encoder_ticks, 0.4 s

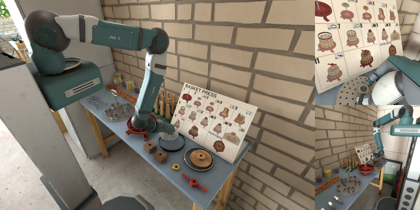R joints 28 96 108 -72 47, 419 -148 892, 49 24 -84, 45 -89 0, 6, tips 15 32 124, 15 63 125, 7 44 64. Torso joints 989. Base. Camera -139 -568 1535, 63 55 -55, 62 -78 -7
2361,3145,3276,1225,2582,6,15,32,124,15,63,125,7,44,64,989,0,0,2048

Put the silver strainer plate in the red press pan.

2250,2989,3500,1160,2597,0,17,53,117,18,44,118,7,45,63,989,0,0,2048
